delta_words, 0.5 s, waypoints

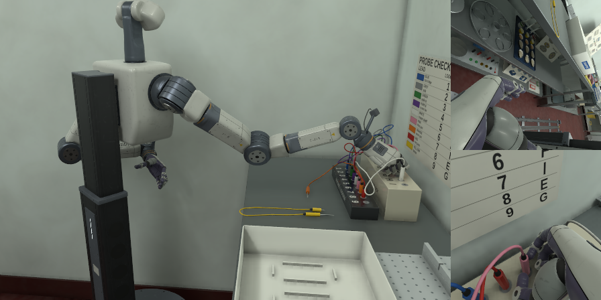R 584 471 1243, 52 77 38, 56 4 -83, 12, tips 18 28 107, 18 66 108, 6 44 70, -10 41 61, -22 40 55. L -299 576 1449, -24 4 -97, -87 -46 20, 96, tips 15 12 123, 21 -106 124, 4 -106 125, -13 -107 122, -28 -104 102. Base. Camera 591, 0 31 95, 100 -1 0

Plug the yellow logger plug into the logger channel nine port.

R left 63 up 59 near 11 tipnear 3 ccw 3 tipleft 1 open 12t499492500i499509499m500500504r500500505l501499505 L right 0 B500500500
